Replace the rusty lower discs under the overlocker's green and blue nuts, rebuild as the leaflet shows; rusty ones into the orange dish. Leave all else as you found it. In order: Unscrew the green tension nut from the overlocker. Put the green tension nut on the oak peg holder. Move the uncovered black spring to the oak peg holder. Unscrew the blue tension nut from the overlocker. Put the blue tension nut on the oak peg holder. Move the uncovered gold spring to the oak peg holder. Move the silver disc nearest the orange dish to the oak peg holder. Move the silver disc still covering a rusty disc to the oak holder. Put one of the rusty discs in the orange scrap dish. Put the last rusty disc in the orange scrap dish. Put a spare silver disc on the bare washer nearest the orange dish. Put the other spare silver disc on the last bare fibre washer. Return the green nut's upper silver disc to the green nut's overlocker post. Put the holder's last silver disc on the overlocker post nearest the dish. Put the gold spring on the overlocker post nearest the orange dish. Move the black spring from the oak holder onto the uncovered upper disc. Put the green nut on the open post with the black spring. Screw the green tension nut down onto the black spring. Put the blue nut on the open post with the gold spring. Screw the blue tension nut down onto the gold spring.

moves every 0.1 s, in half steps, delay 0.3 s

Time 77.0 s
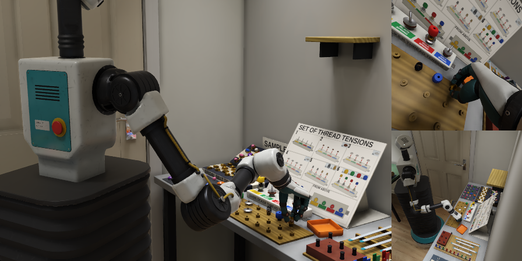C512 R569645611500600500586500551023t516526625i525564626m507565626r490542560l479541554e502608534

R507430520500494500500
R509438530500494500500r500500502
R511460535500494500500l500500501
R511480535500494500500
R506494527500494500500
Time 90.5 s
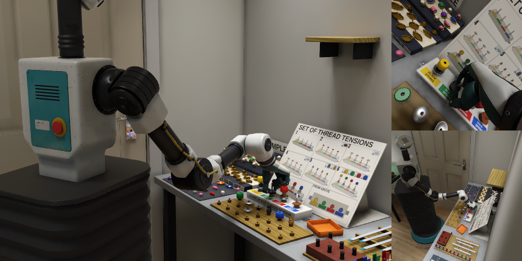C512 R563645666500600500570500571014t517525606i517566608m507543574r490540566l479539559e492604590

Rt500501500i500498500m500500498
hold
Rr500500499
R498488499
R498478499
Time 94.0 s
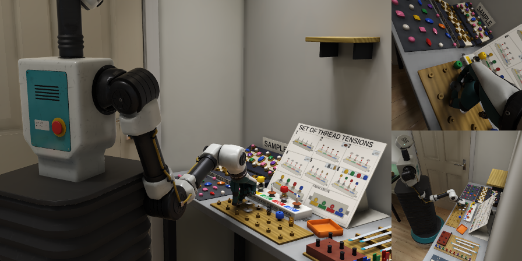C512 R532652654500600500542500591014t517525607i517565608m507543570r490541562l479539556e474618572

R497500501t500501500i501497499
R497498501
hold
hold
hold
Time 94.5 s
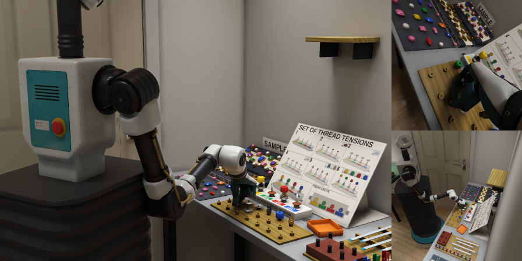C512 R532652654500600500542500591014t517525607i518565608m507543570r490541562l479539556e474618572

hold
R497498501
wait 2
R497496501i500498499
Ri500499500
R497494501t500499500i500501500
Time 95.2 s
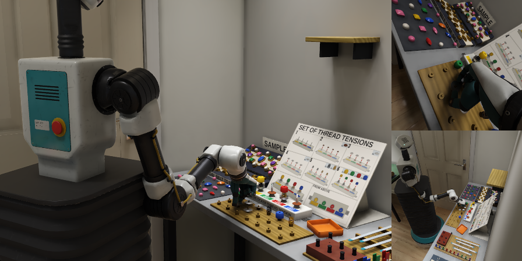C512 R532652654500600500542500591014t517525607i518565608m507543570r490541562l479539556e474618572

R497490501t500496500i500503500
R497476501t499494502i499506500
R500460500t499497500i499506500m500500502r500500502l500500501
R507444503500508500500m500500503l500500502
R519436506500516500500t500501498m500500503r500500502
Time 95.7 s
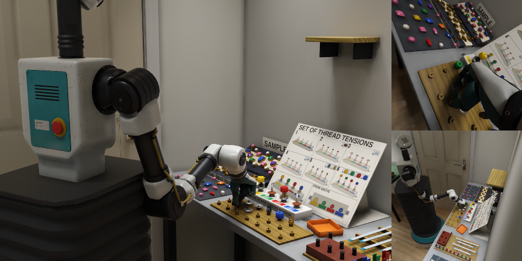C512 R532651654500600500542500591018t517523607i518567608m507543570r490541562l479539556e474618572

R543440516500518500500r500500502l500500502
R565450526500518500500m500500501
R578462531500518500500l501500501
R580476532500518500500
R572490529501518498500
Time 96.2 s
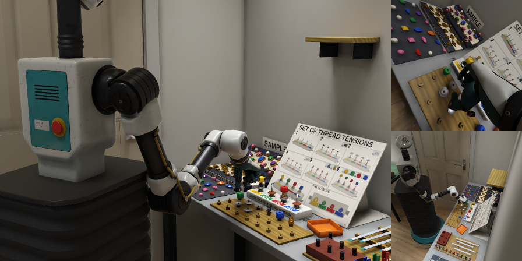C512 R539637657500600500551500586022t517521607i517572608m507543573r490541565l478539559e482614579

R563498525501518498500
R545508517501518498500
R532516512501518498500
R515528506
R501538503501504498500
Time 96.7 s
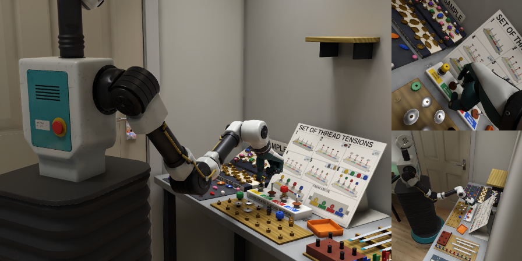C512 R558634664499600500564500577022t517521606i517572608m507543574r490541566l479539559e492605588

R496542498
R496538498
R496526498
R496516498
R497504501
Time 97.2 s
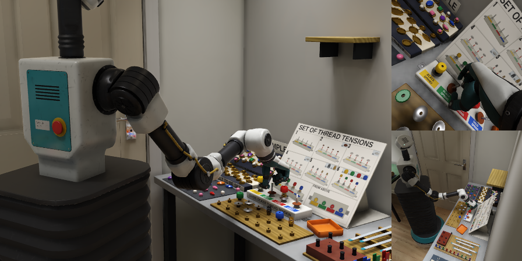C512 R563644666500600500570500571022t517521606i517572608m507543574r490541566l479539559e492604590

hold
hold
hold
hold
hold
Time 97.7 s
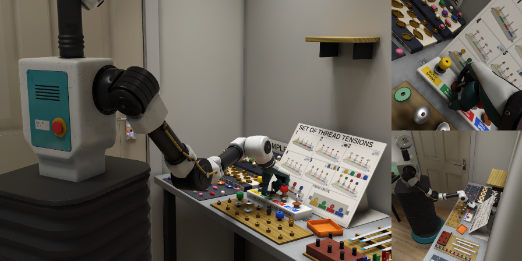C512 R563647666500600500570499571022t517521606i517572608m507543574r490541566l479539559e492604590

R499496497
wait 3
Rt500505500i500495500
hold
Ri501494500
Rt501502500i501496500
hold
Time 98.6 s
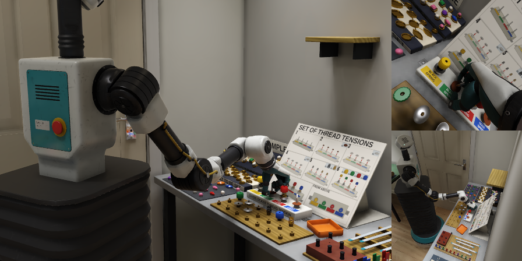C512 R563647666500600500570499571018t517523606i517569608m507543574r490541566l479539559e492604590

R496496498t500499500i500498499
Rt499499499m500500498r500500498l500500498
Rt499501499i500497499
Rm500500497r500500497l500500498
Rt500501500
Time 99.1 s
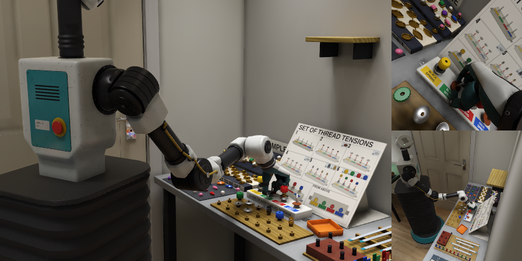C512 R563647666500600501570499571014t517525607i518565608m507543574r490541566l479539559e492604589

Rl500501499
R498490499
R498480499
R496470498
R496462500
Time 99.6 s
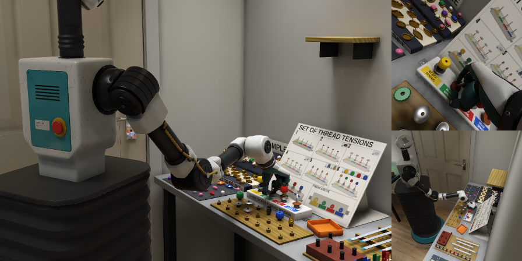C512 R563647666500600500570499571014t517525606i517565608m507543570r490541562l478540557e492604590

R498458499
R498456499
R502460490
R509466473
R521474450
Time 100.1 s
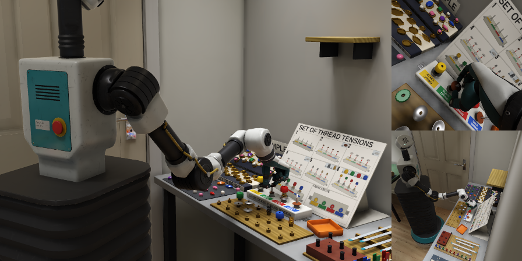C512 R563639666500600501570499571014t517525606i517565608m507543570r490541562l478540556e493603590

R533480427
R543486410
R546494402
R546498402
R546502402
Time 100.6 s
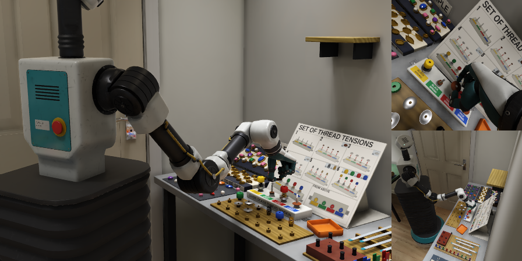C512 R569632653501600500570499571014t517525606i517565608m507543570r490541562l478540556e500606577

R546508402
R546514402
R543520410
R538526423
R529530438
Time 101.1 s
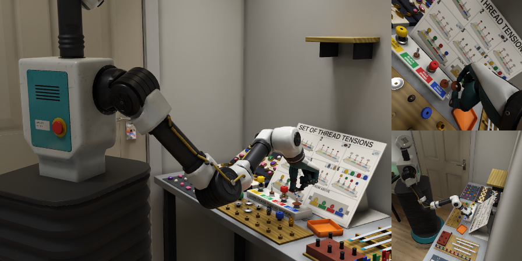C512 R583634627500600500570499571014t517525606i517565608m507543570r490541562l478540556e512602549

R519534456
R511530474
R505522489
R499512497498500499500
R498504499
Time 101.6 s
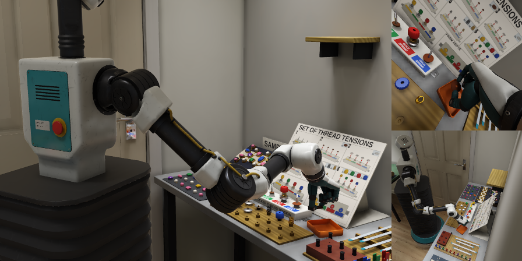C512 R591643610500600501570499571014t517525606i517565608m507543570r490541562l478540556e516597536

hold
hold
hold
R499504502
R499512502
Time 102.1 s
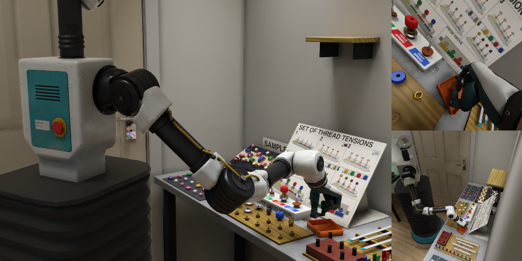C512 R592646609500600500570500571014t517525606i517565608m507543570r490541562l478540556e515598537

R499520502
R499522502
R499518502
R497512501
R498504499
hold
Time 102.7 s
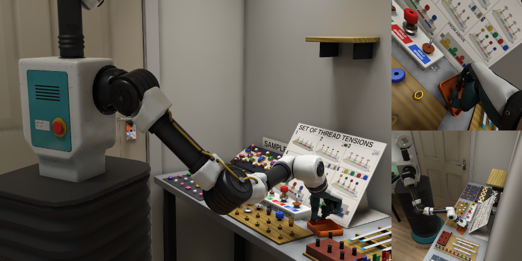C512 R592651609500600500570500571014t517525606i517565608m507543570r490541562l478540556e514600540

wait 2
Ri500499500
Ri500499500
Rt500498500i500502500
Rt499495500i499505500
Rt499494500i499509499m500500501r500500501l500500501
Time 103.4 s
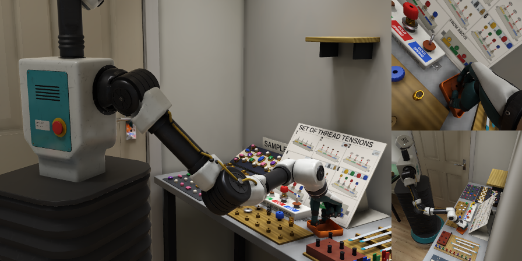C512 R592652609500600500570500571014t517525606i517565608m507543570r490541562l478540556e513600540

Rt500498500i499506499m500500502r500500502
Rm500500503l500500502
Rr500500502
R497490501t500501500
R497476501m500501501r500500501l501499501
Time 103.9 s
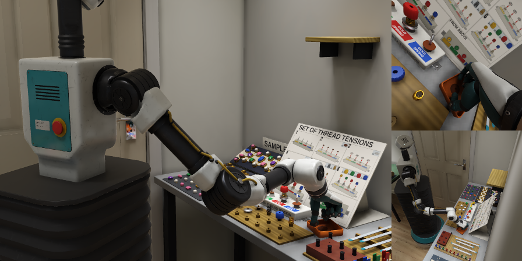C512 R592652609500600500570500571023t516520606i517572608m507543571r490541563l478540557e513600540

R497458503
R492442509r500500501
R484436528
R473436552
R465448570
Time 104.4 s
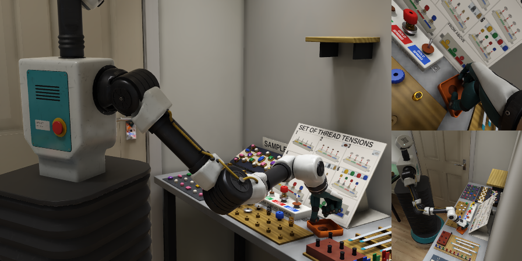C512 R592646610501600500570500571022t516521606i517573608m507544574r490541565l479539559e515598538

R463464582
R462480579
R465492570
R471502557
R478512541
